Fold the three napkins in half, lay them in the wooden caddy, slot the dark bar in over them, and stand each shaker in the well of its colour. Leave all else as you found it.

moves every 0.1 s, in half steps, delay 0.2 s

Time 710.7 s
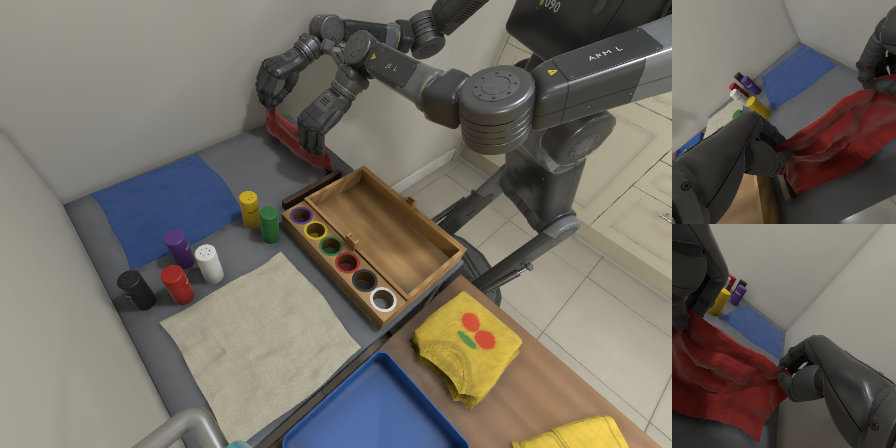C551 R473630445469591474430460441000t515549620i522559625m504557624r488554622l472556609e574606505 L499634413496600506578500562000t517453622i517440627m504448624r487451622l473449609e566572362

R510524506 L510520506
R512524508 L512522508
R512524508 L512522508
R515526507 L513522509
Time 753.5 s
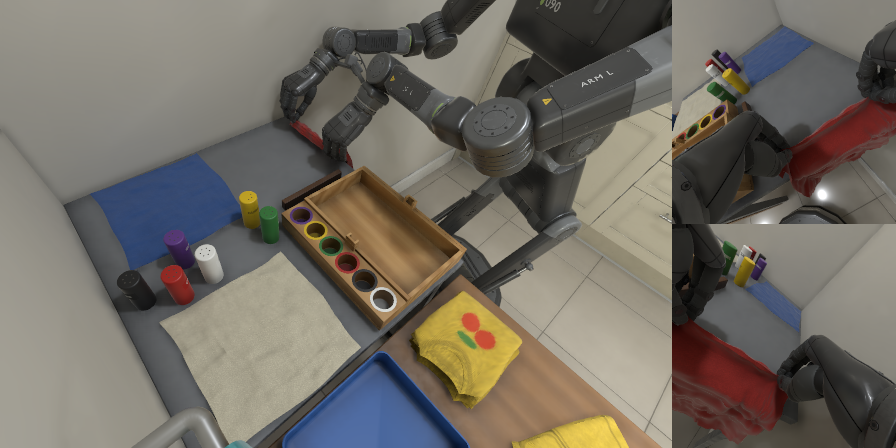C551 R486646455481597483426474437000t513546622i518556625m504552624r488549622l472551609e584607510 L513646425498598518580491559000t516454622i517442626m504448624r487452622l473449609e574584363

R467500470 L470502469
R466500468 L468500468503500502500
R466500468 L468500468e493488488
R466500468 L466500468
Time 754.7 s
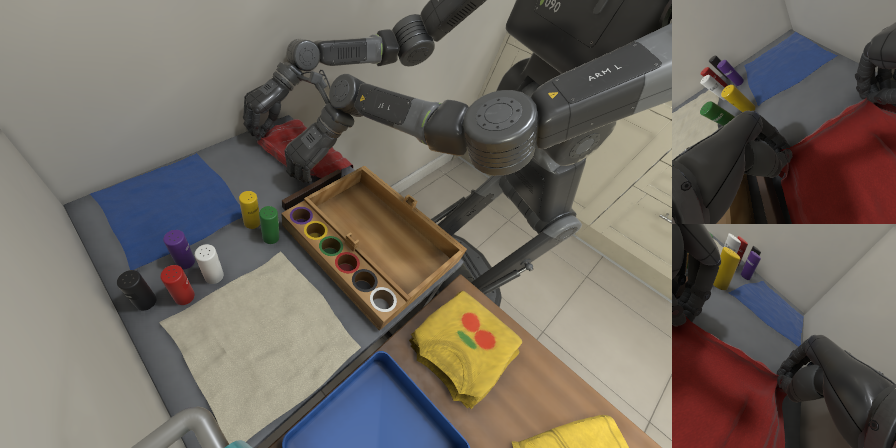C551 R464648437482597485426477437000t513546622i518556625m504552624r488549622l472551609e562604491 L492648407495598521580491559000t516453622i517442626m504448624r487452622l473449609e571579359

R472498473 L474500474502500501500
R471498474 L476498475
R475498477501500498500 L477498476501500503500
R476498478 L479498477501500503500
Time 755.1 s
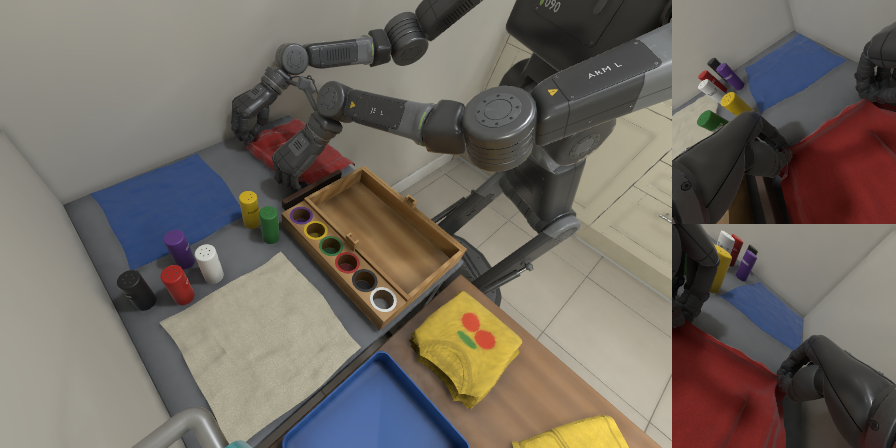C551 R458648432482597485426477437000t513546622i518556625m504552624r488549622l472551609e556601484 L486649402495597522580491559000t516453622i517442626m504448624r487452622l473449609e570578360

R478496479 L480500480
R481498481 L481500481502500501500
R484496485 L485498483
R486496484 L486496484
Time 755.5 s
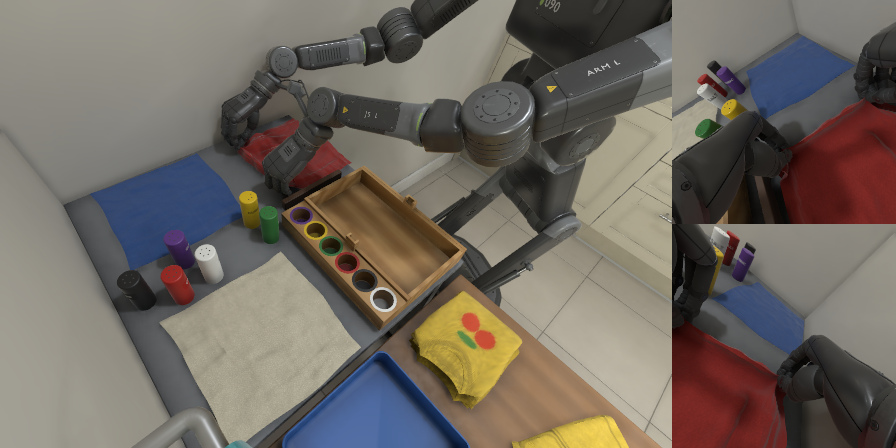C551 R453648427483597485426477437000t513546622i518556625m504552624r488549622l472551609e550596478 L481649398494597522580491559000t516453622i517442626m504448624r487452622l473449609e569577361

R488496485 L490496486
R490496489 L493498488
L497498493
R499496497
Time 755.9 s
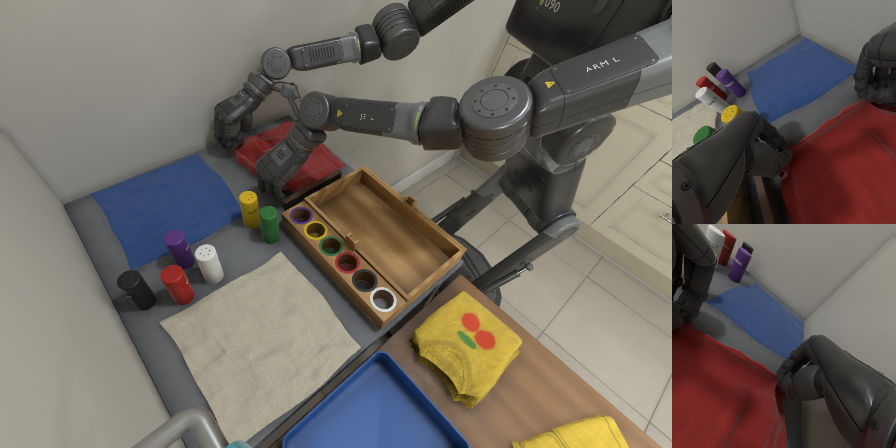C551 R450649425483597485426477437000t513546622i518556625m504552624r488549622l472551609e547593474 L478649395494597523580491559000t516453622i517442626m504448624r487452622l473449609e568576363

hold
hold
hold
L502498497
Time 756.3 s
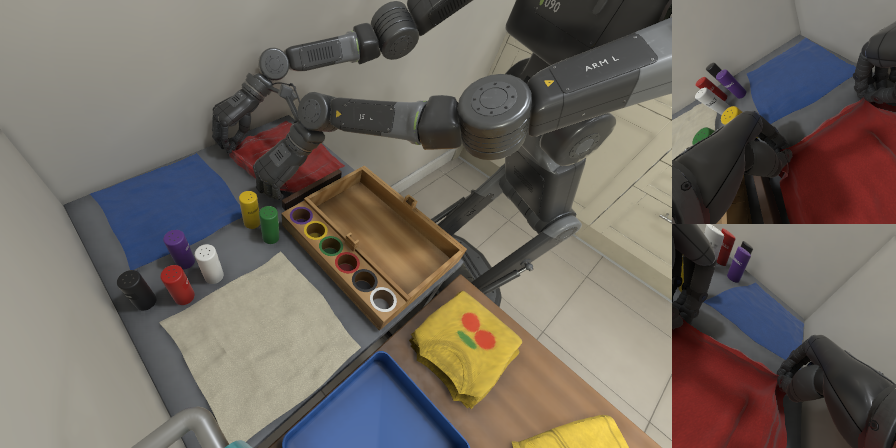C551 R449649424483597485426477437000t513546622i518556625m504552624r488549622l472551609e546592473 L477649395494597523580491559000t516453622i517442626m504448624r487452622l473449609e568576364

hold
hold
hold
hold
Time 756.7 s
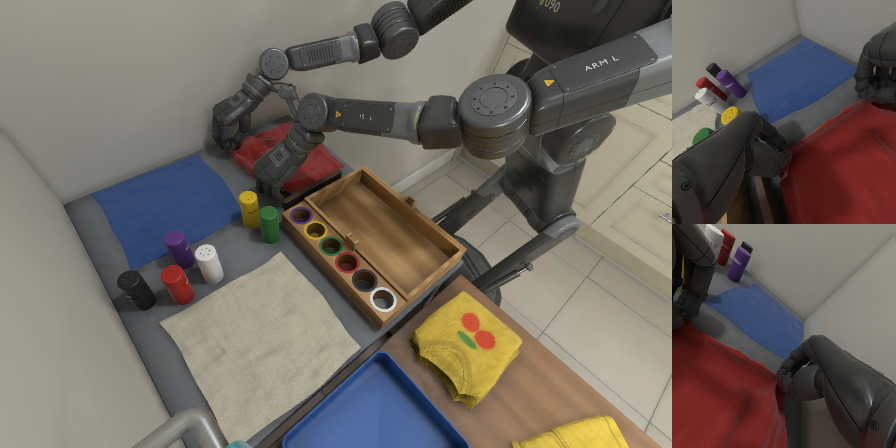C551 R449649424483597485426477437000t513546622i518556625m504552624r488549622l472551609e546592473 L477649395494597523580491559000t516453622i517442626m504448624r487452622l473449609e568576364

hold
hold
hold
hold
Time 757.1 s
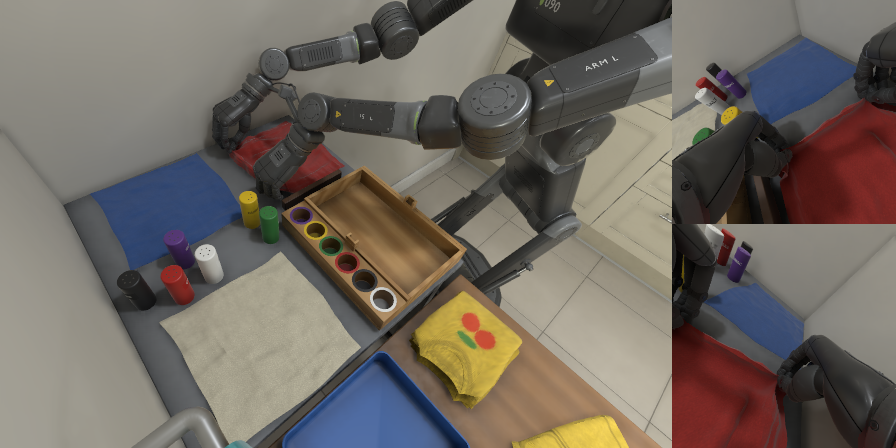C551 R449649424483597485426477437000t513546622i518556625m504552624r488549622l472551609e546592473 L477649395494597523580491559000t516453622i517442626m504448624r487452622l473449609e568576364

hold
hold
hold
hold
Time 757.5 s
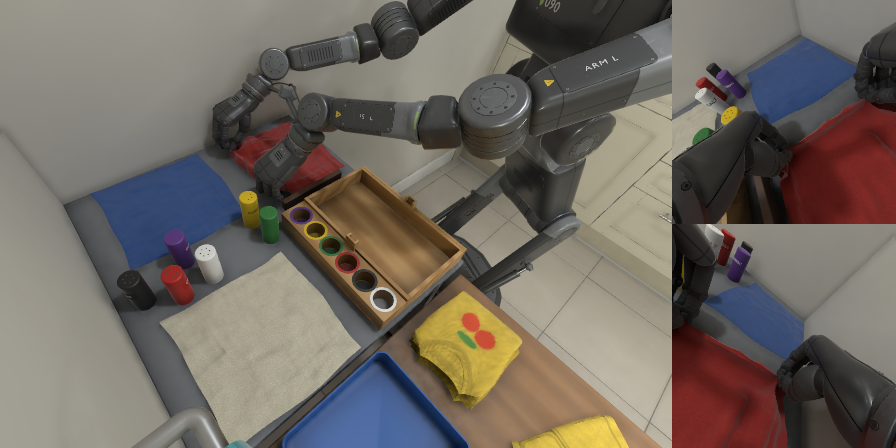C551 R449649424483597485426477437000t513546622i518556625m504552624r488549622l472551609e546592473 L477649395494597523580491559000t516453622i517442626m504448624r487452622l473449609e568576364

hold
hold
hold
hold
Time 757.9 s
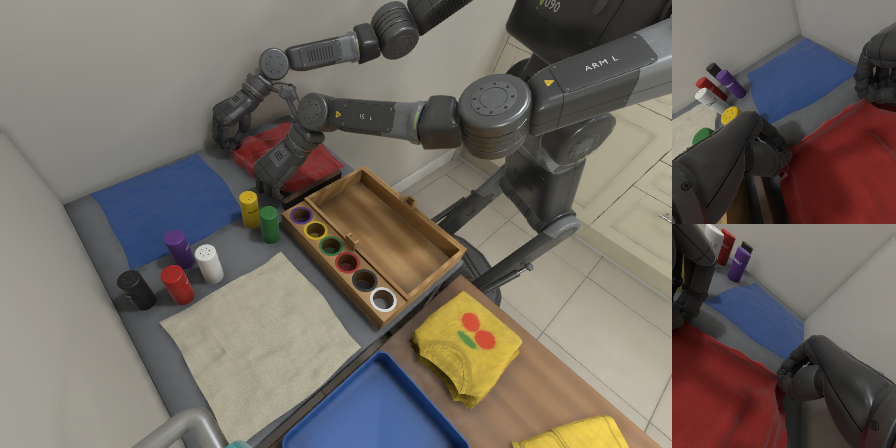C551 R449649424483597485426477437000t513546622i518556625m504552624r488549622l472551609e546592473 L477649395494597523580491559000t516453622i517442626m504448624r487452622l473449609e568576364

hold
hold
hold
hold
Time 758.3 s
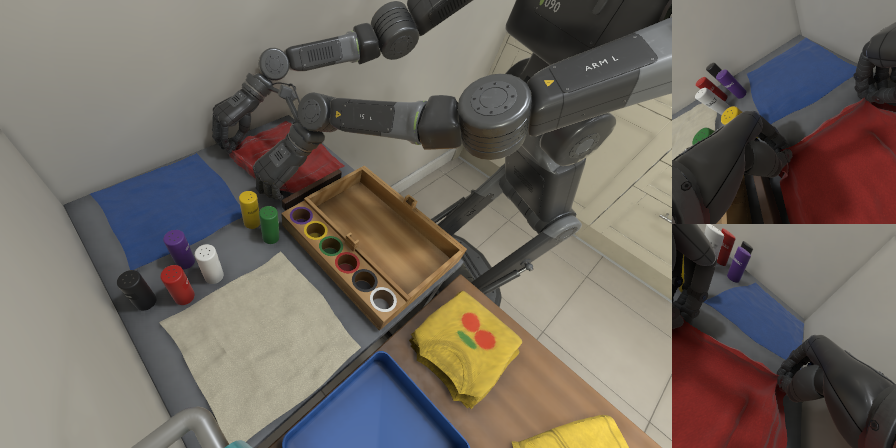C551 R449649424483597485426477437000t513546622i518556625m504552624r488549622l472551609e546592473 L477649395494597523580491559000t516453622i517442626m504448624r487452622l473449609e568576364

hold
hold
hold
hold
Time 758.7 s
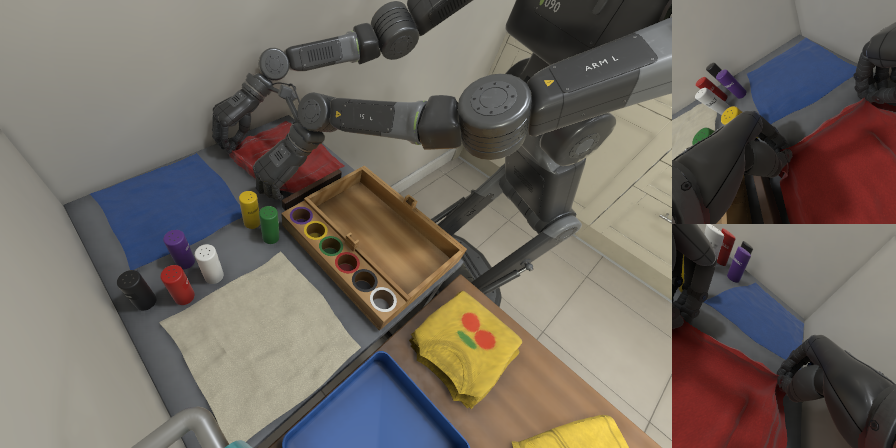C551 R449649424483597485426477437000t513546622i518556625m504552624r488549622l472551609e546592473 L477649395494597523580491559000t516453622i517442626m504448624r487452622l473449609e568576364

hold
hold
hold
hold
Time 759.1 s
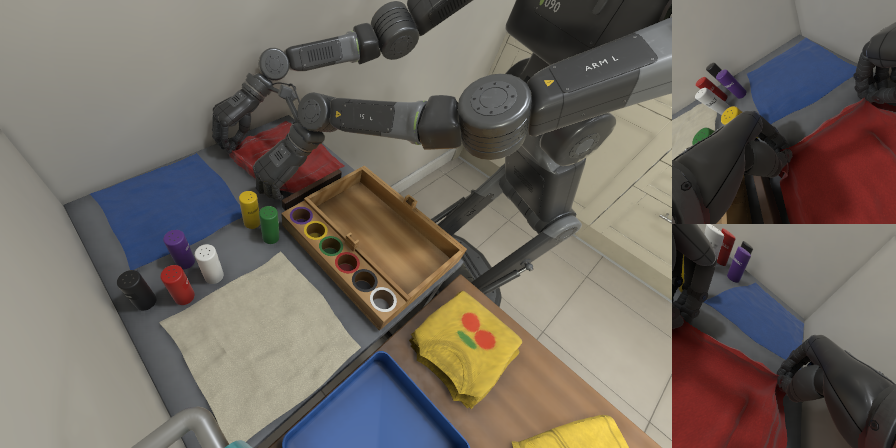C551 R449649424483597485426477437000t513546622i518556625m504552624r488549622l472551609e546592473 L477649395494597523580491559000t516453622i517442626m504448624r487452622l473449609e568576364

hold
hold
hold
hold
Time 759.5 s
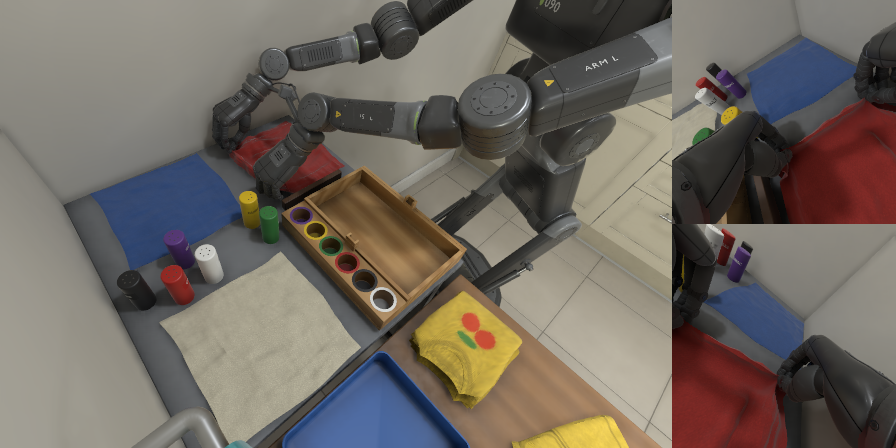C551 R449649424483597485426477437000t513546622i518556625m504552624r488549622l472551609e546592473 L477649395494597523580491559000t516453622i517442626m504448624r487452622l473449609e568576364

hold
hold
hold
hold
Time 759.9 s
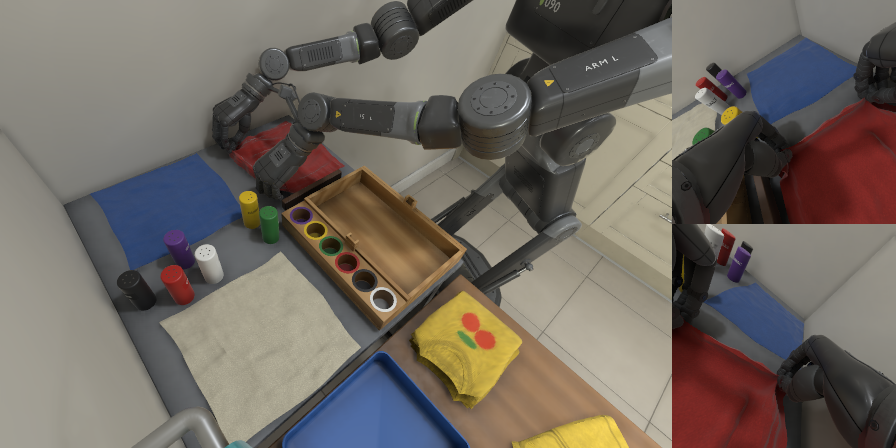C551 R449649424483597485426477437000t513546622i518556625m504552624r488549622l472551609e546592473 L477649395494597523580491559000t516453622i517442626m504448624r487452622l473449609e568576364

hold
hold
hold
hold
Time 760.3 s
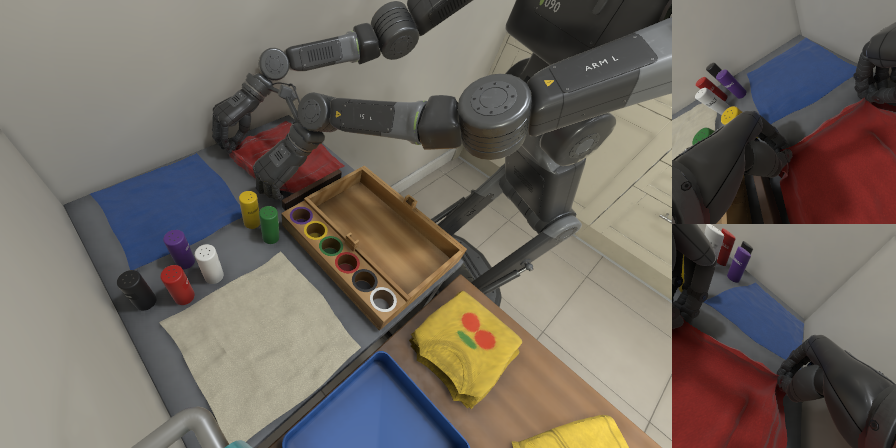C551 R449649424483597485426477437000t513546622i518556625m504552624r488549622l472551609e546592473 L477649395494597523580491559000t516453622i517442626m504448624r487452622l473449609e568576364

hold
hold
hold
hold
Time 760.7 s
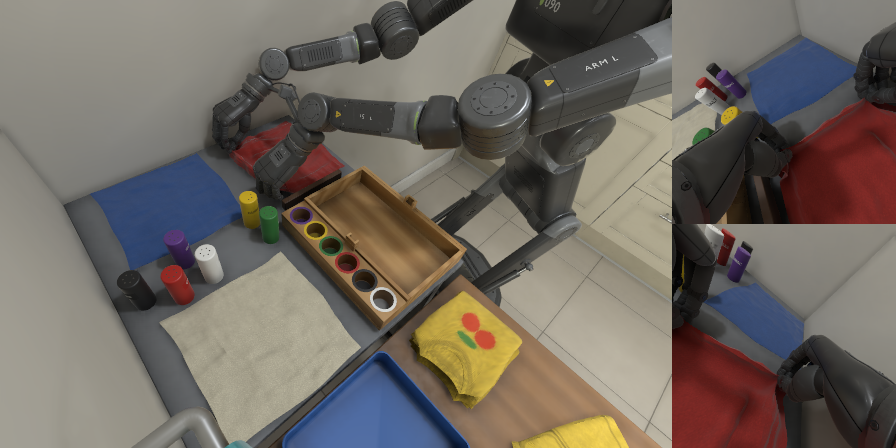C551 R449649424483597485426477437000t513546622i518556625m504552624r488549622l472551609e546592473 L477649395494597523580491559000t516453622i517442626m504448624r487452622l473449609e568576364

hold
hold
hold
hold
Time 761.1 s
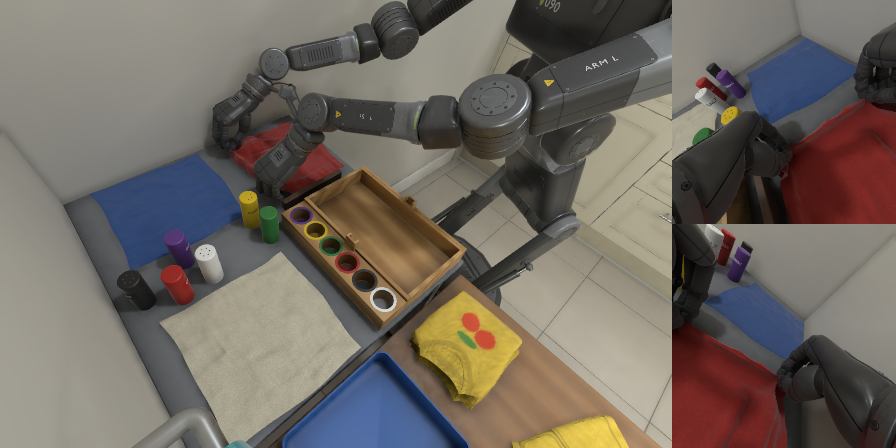C551 R449649424483597485426477437000t513546622i518556625m504552624r488549622l472551609e546592473 L477649395494597523580491559000t516453622i517442626m504448624r487452622l473449609e568576364

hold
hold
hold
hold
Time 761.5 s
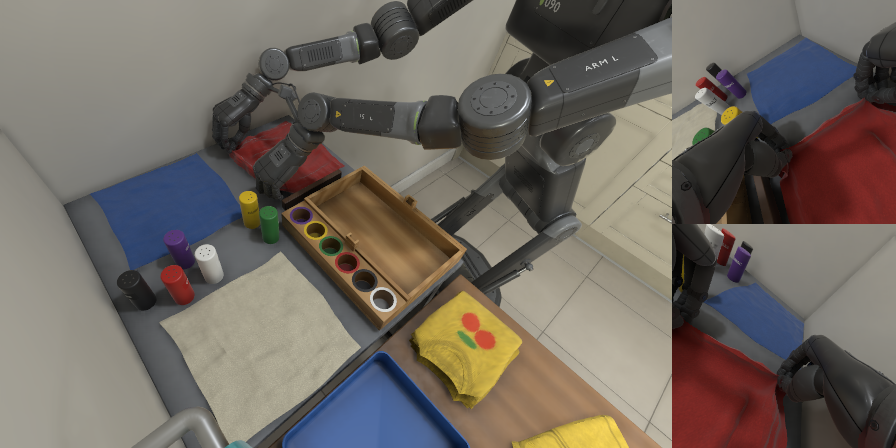C551 R449649424483597485426477437000t513546622i518556625m504552624r488549622l472551609e546592473 L477649395494597523580491559000t516453622i517442626m504448624r487452622l473449609e568576364

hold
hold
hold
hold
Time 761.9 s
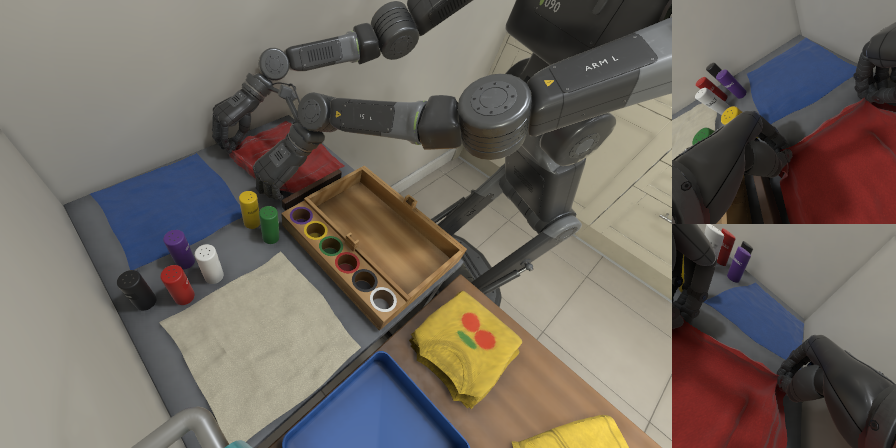C551 R449649424483597485426477437000t513546622i518556625m504552624r488549622l472551609e546592473 L477649395494597523580491559000t516453622i517442626m504448624r487452622l473449609e568576364

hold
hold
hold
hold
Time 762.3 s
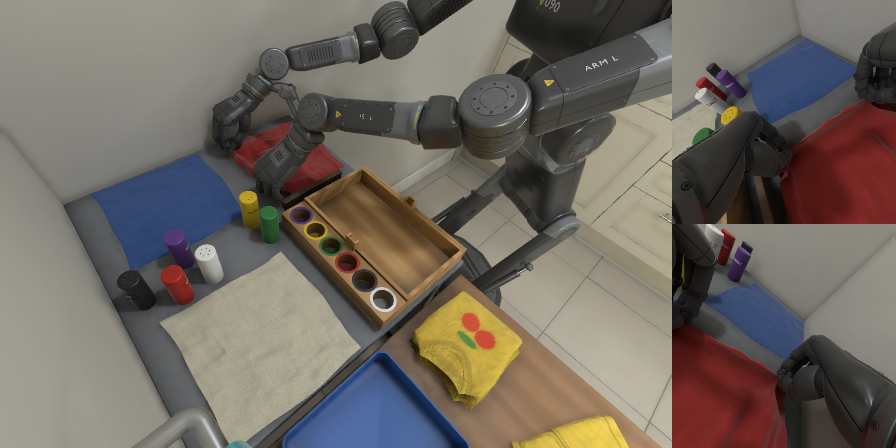C551 R449649424483597485426477437000t513546622i518556625m504552624r488549622l472551609e546592473 L477649395494597523580491559000t516453622i517442626m504448624r487452622l473449609e568576364

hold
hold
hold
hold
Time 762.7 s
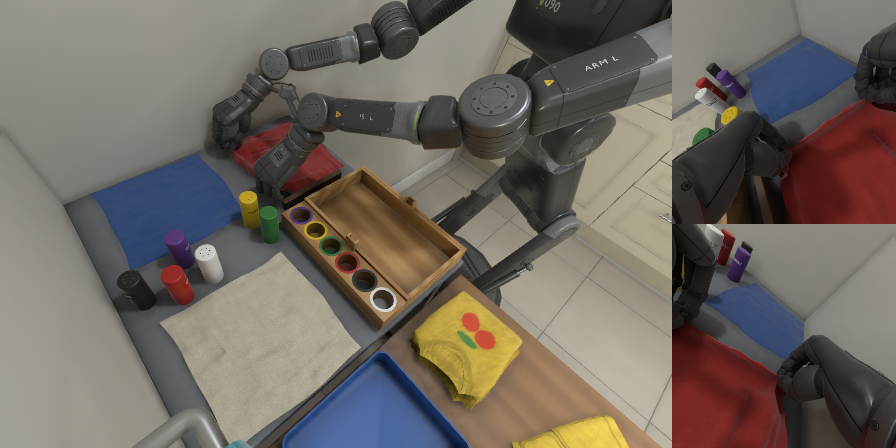C551 R449649424483597485426477437000t513546622i518556625m504552624r488549622l472551609e546592473 L477649395494597523580491559000t516453622i517442626m504448624r487452622l473449609e568576364

Rt506523488 Lt502477488i503522491r500499500
Rt504512495i502488496m500497499r500503500l500503500 Lt501488495i503516494m500502499r500496500l500497500
Rt502498501i503497499m500502500r500507500l500505500 Lt499503501i504507498m500497501r500493500l500495500
Rt502492503i503501500m500504501r500507500l500506500 Lt498509503i503502499m500496502r500493500l499493500
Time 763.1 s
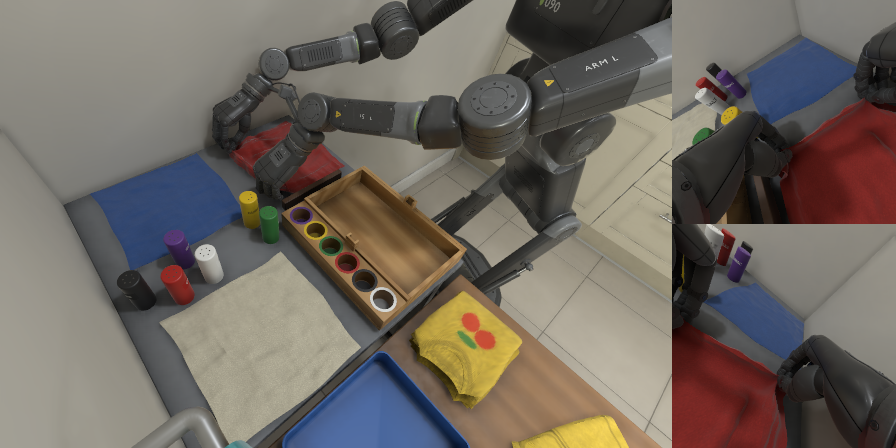C551 R449649424483597485426477437000t513545622i518556625m504552624r488549622l472551609e546592473 L477649395494597523580491559000t516453622i517442626m504448624r487451622l473449609e568576364

Rt501491503m500504501r500505500l500505500 Lt497510502i502502498m500495501l500495500
Rt501492502 Lt498508502i501501499l500497500
Rt500496500i500502500m500503500r500503500l500504500 Lt499505500i500498500m500497500r500497500l500497500
Lt500501500
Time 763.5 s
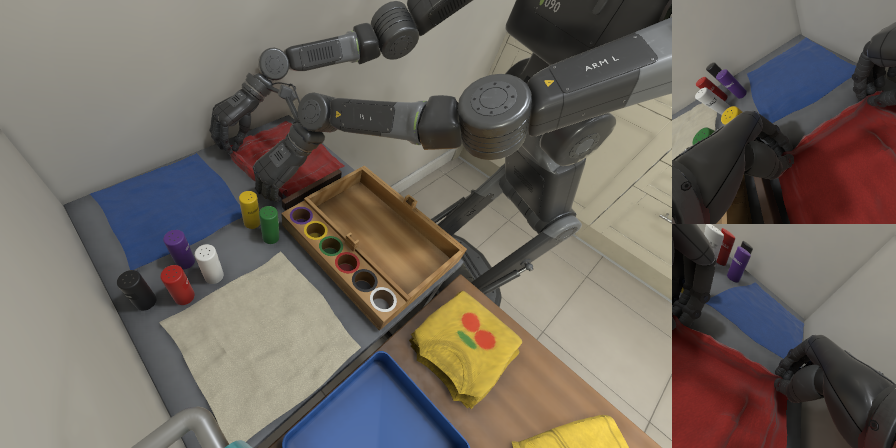C551 R449649424483597485426477437003t515538625i521556625m504556626r488556622l472557609e546591473 L477649395494597523580491559003t515462624i521444625m504444625r487444622l473442609e568576364

Lm500499500
Li500499500
Rt500499500i500502500m500501500r500502500l501502500 Lt500501500i500498500m500499500r500498500l500498500
R502496497 Li500498500
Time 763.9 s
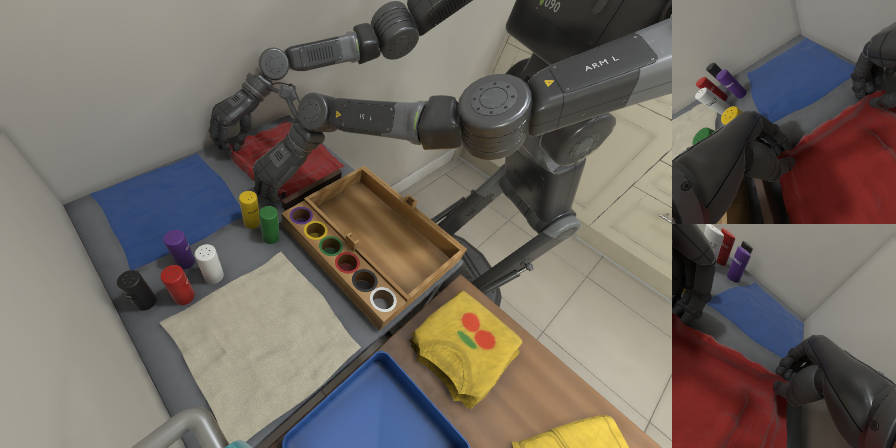C551 R449649424483597485426477437008t515535624i521558625m504559625r488559622l472561609e546591473 L477649395494597523580491559008t515465624i521442625m504441625r487441622l472439609e568576364

Rt500497500i500503500m500503500r500503500l500503500 L501496498t500503500i500497500m500497500r500497500l500497500
hold
R501492498t500497500i500503500m500503500r500503500l500503500 L501492498t500503500i500497500m500497500r500497500l500497500
R499488497 L501488498
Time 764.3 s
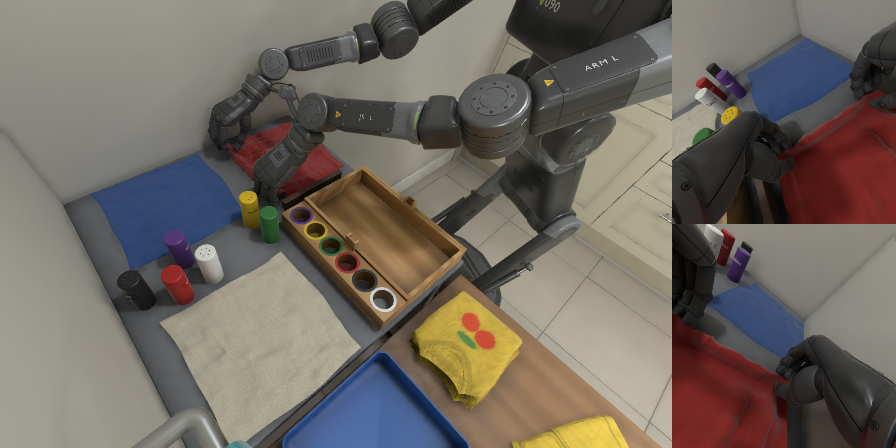C551 R449649424483597485426477437012t515533624i521560625m504561625r488561622l472563609e545591472 L477649395494597523580491559012t515467624i521440625m504439625r487439622l473437609e568576364

R499484497t500497500i500503500m500502500r500503500l500502500 L500484496t500503500i500497500m500497500r500498500l500497500
R499484497t500498500m500502500 L500482496m500498500
R501484498t500498500i500502500m500503500r500502500l500502500 L500480496t500503500i500497500m500498500r500498500l500498500
R502484497m500502500 L502480497
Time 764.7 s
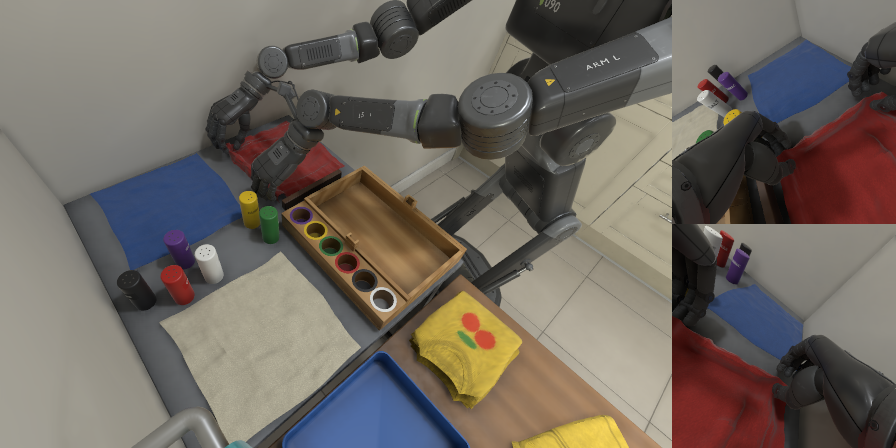C551 R448647424483597485426477437018t515530624i521564625m504563625r488564622l472566609e545591472 L477647394494597523580491559018t515470624i521437625m504436625r487436622l473434609e568575363

R504484498t500498500i500502500m500502500r500502500l500502500 L504480498t500502500i500498500m500498500r500498500l500498500
R504484500501500498500l500502500 L504478500e495488490
R508484503t500497500i500503500m500502500r500502500l500503500 L508476503499500502500t501502500i500498500m500498500r500498500l500498500
R508482505504500498500i500502500l500502500 L510474504m500498500
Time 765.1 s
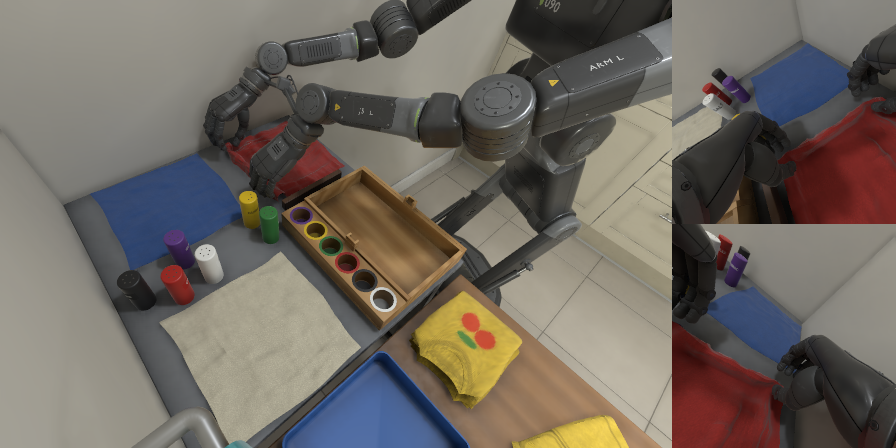C551 R448644423483597485426477437022t515528624i521566625m504566625r488567622l472568609e545591473 L477644394494597523580491559023t514472624i521434625m504434625r487434622l473431609e568574361

R513484506504500498500t500498500i500502500m500502500r500502500l500502500 L513474506497500501500t500502500i500498500m500498500r500498500l500498500
R513484509505500496500 L512472508496500500500
R515486510503500495500t501498500i500501500l500501500 L515476507494500501500t500502500i500499500m500499500r501498500l500498500
R513486509503500495500m500501500r500501500 L513478509m500499500
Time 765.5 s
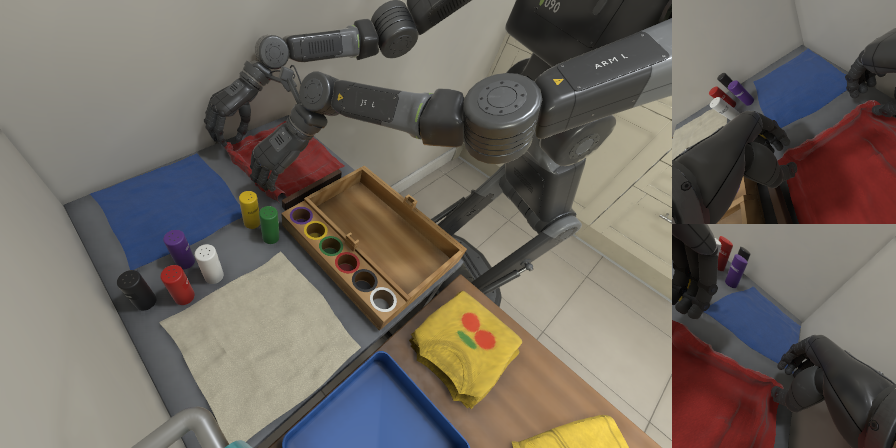C551 R450642425485598487426480436027t514526624i521568625m504568625r488569622l472571609e546592475 L478639395493597521580493559027t515474624i521432625m504432625r487432622l473429609e567572358

R513490509503500495500i500501500l500501500 L513482509497500501500i500499500r500499500
R513494509505500496500 L513486509497500501500
R515498510505500496500 L515490510496500500500
R515500510 L515492510496500500500
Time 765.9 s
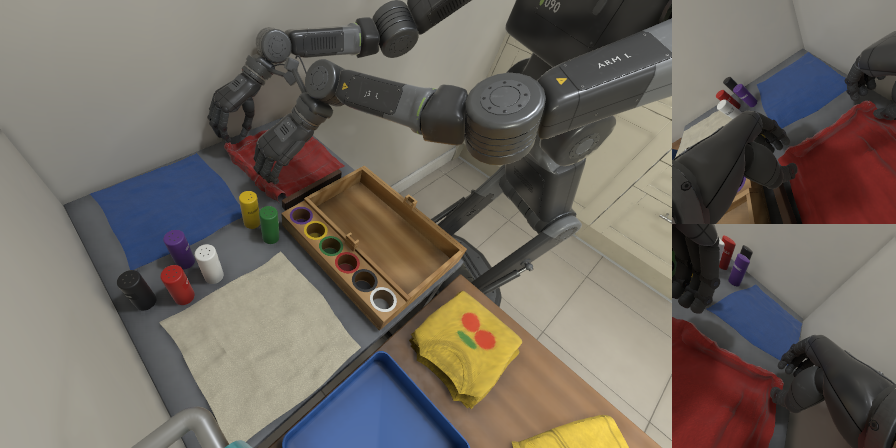C551 R452640427488599490425484436030t515524624i521569625m504569625r487570622l472572609e547593477 L480636397493598519580495559030t515476624i521431625m504431625r488430622l473428609e567571356

R515500510503500495500m500501500r500501500 L517490511t500501500m500499500
R517500511503500495500 L517490511497500501500
R517502511505500496500 L519492512497500501500
R519504512505500496500 L519494512496500500500
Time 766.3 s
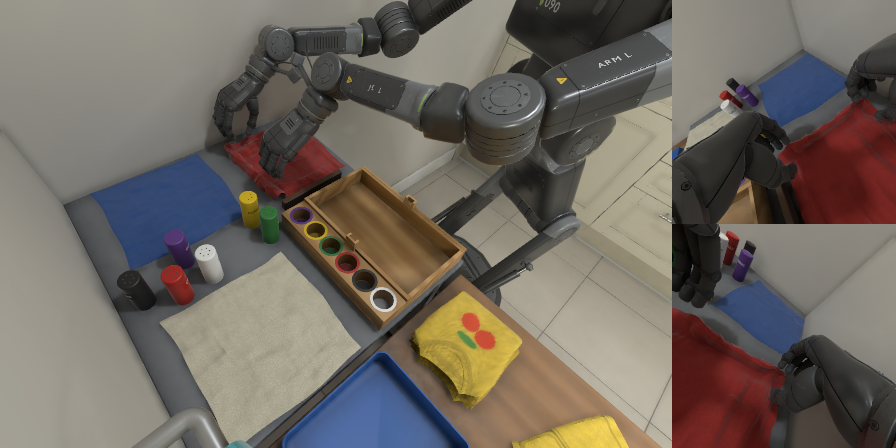C551 R455640429491599492424488436030t515524624i521570625m504570625r487570622l472572609e548594479 L483634399493598516580496560030t515476624i521430625m504430625r487430622l473428609e567571356

R517506514503500495500t500499500i500501500l500501500 L519494512496500500500i500499500r500499500l500499500
R519506515503500495500 L520494513
R519508515503500495500 L521494516497498501500
R522510514505500496500 L522494514496498500500e496494507
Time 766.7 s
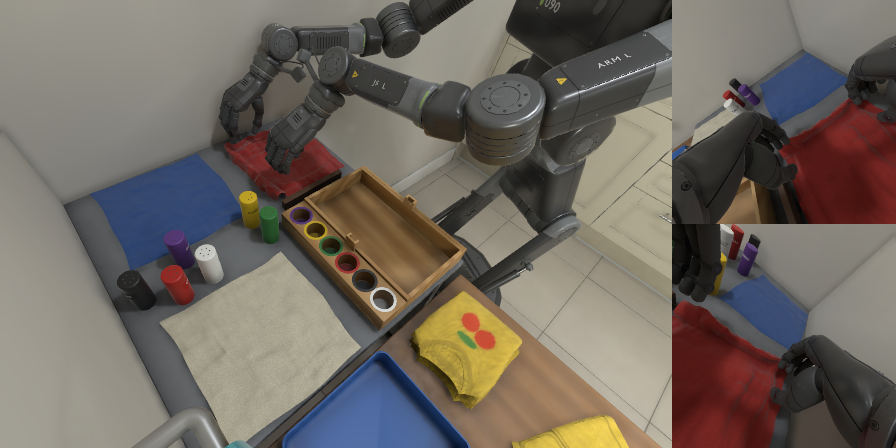C551 R458642432494600495424492435031t515524624i521570625m504570625r487571622l472572609e549595481 L486633402493599513580498560031t515476624i521430625m504430626r487429622l473427609e567571356

R522514514505500496500 L521494516
R523516517505500496500 L521496516496500500500
R517512514503500495500 L519498515
R512506508
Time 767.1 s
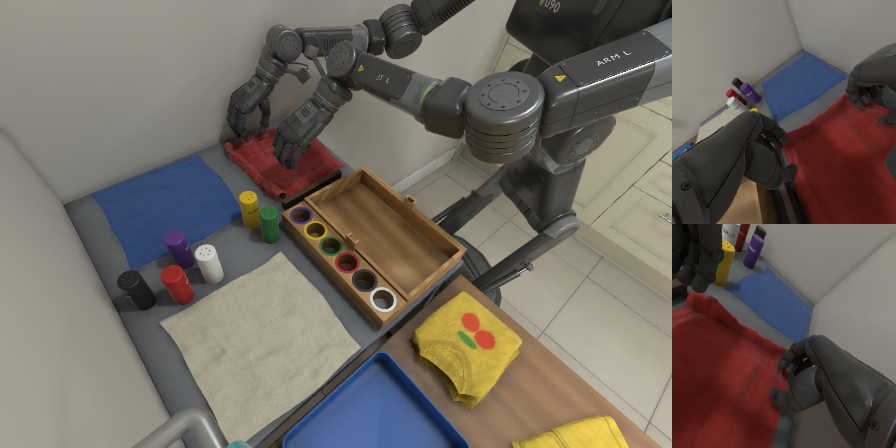C551 R462645435497600498424497435032t515523624i521570625m504570625r487571622l472573609e551596484 L490633405493599511580499560031t515476624i521429625m504430626r487429622l473427609e567571356

hold
hold
hold
hold
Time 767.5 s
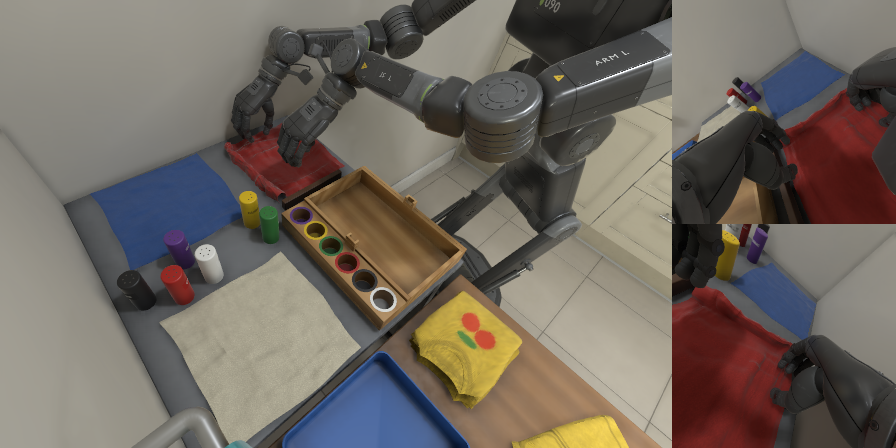C551 R463646437499600499424499435032t515523624i521570625m504570625r487571622l472573609e552597485 L491633406493599510580500560031t515476624i521429625m504430626r487429622l473427609e567571357

L503496499
hold
hold
hold
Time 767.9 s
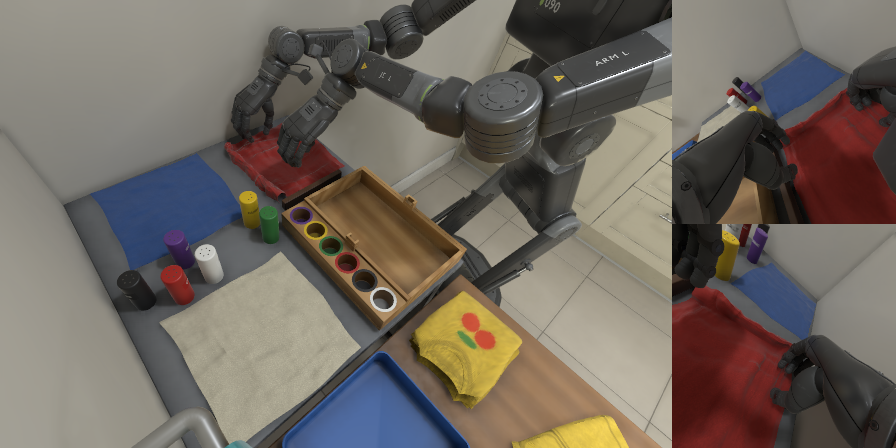C551 R463646437499600499424499435032t515523624i521570625m504570625r487571622l472573609e552597485 L491633406493599510580500560031t515476624i521429625m504430626r487429622l473427609e567571357

hold
hold
hold
hold
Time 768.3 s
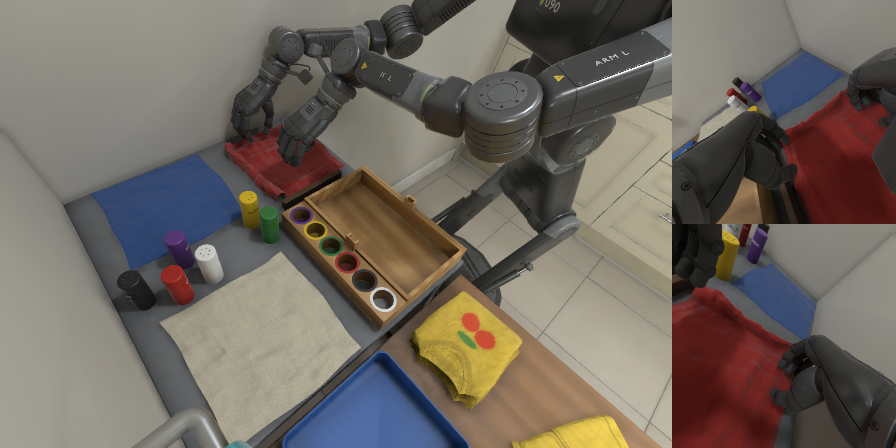C551 R463646437499600499424499435032t515523624i521570625m504570625r487571622l472573609e552597485 L491633406493599510580500560031t515476624i521429625m504430626r487429622l473427609e567571357

hold
hold
hold
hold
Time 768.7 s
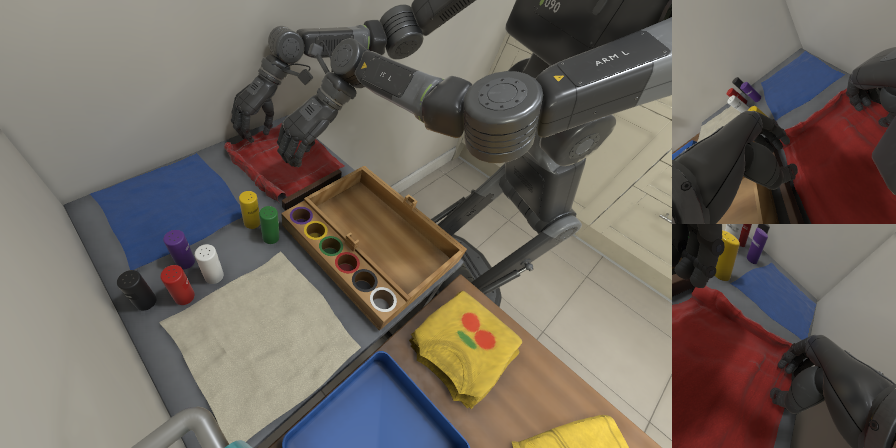C551 R463646437499600499424499435032t515523624i521570625m504570625r487571622l472573609e552597485 L491633406493599510580500560031t515476624i521429625m504430626r487429622l473427609e567571357

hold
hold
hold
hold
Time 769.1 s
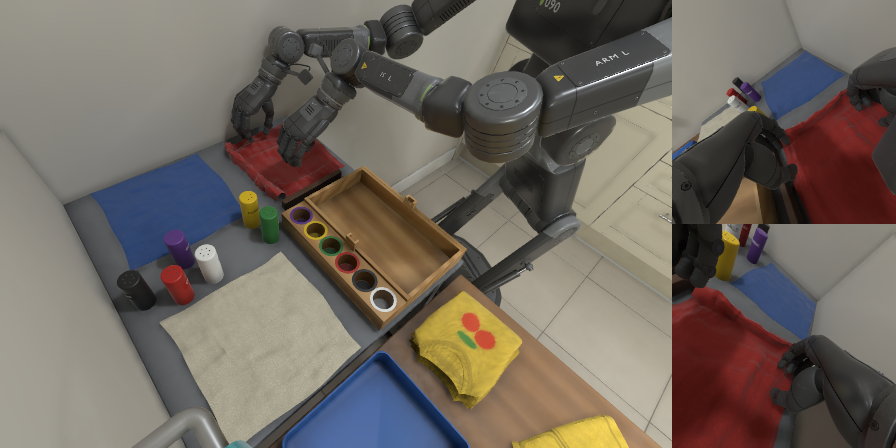C551 R463646437499600499424499435032t515523624i521570625m504570625r487571622l472573609e552597485 L491633406493599510580500560031t515476624i521429625m504430626r487429622l473427609e567571357

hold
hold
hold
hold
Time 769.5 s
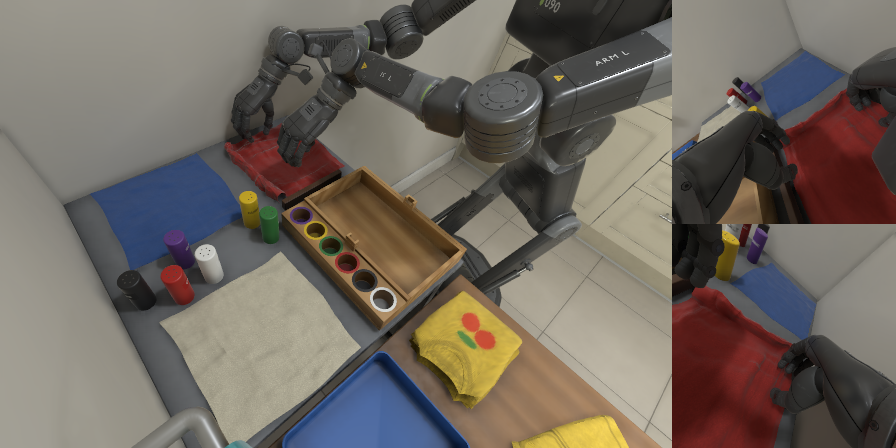C551 R463646437499600499424499435032t515523624i521570625m504570625r487571622l472573609e552597485 L491633406493599510580500560031t515476624i521429625m504430626r487429622l473427609e567571357

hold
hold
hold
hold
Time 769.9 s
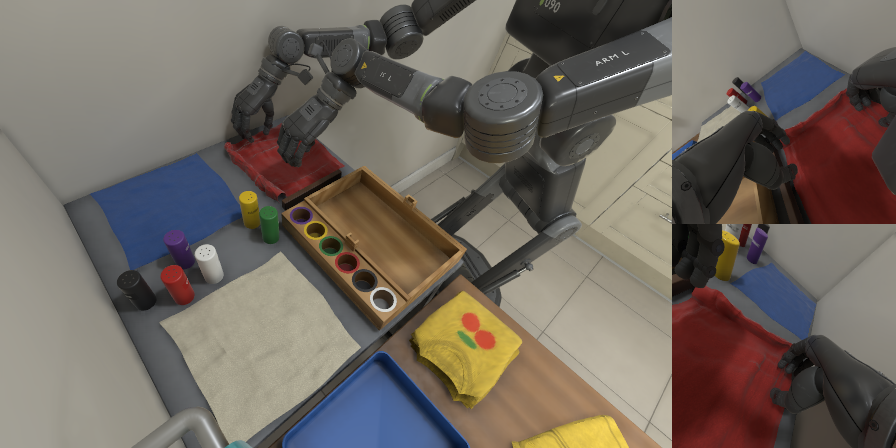C551 R463646437499600499424499435032t515523624i521570625m504570625r487571622l472573609e552597485 L491633406493599510580500560031t515476624i521429625m504430626r487429622l473427609e567571357

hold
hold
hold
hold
